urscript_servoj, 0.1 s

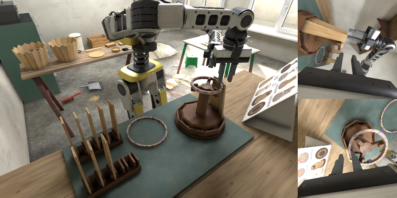R joints 109 19 -106 79 -71 83 105, 504 -69 237, 3 2 -100, -75 -66 -3, 24. L joints 42 61 -67 128 9 5 -39, 393 37 233, 40 -92 0, 0 0 100, 26. Torso joints 469. Base. Camera 702 -682 568, -57 57 -59, 72 70 -1
servoj([1.9096, 0.3363, -1.8429, 1.3751, -1.2344, 1.4535, 1.8309]) # right
rq_move(200) # right
servoj([0.7324, 1.0696, -1.1736, 2.2256, 0.1589, 0.0907, -0.6765]) # left
rq_move(195) # left
set_torso([0.469])
set_base([0.000, 0.000, 0.0000])

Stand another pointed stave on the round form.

servoj([1.9293, 0.3262, -1.8276, 1.3474, -1.2172, 1.4843, 1.8177]) # right
set_base([0.000, 0.000, -0.0003])
